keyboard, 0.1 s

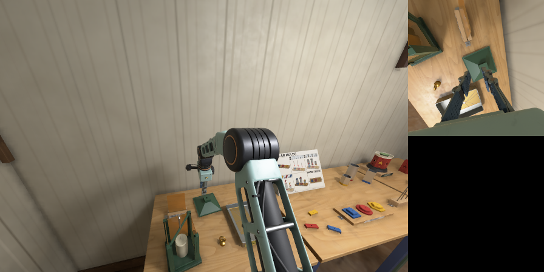R -5 576 616, -4 98 21, -21 -21 95, 33. Base. Camera 784, 0 37 93, 100 0 0

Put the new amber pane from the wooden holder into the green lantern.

> a25 r7 s2 k3 l1
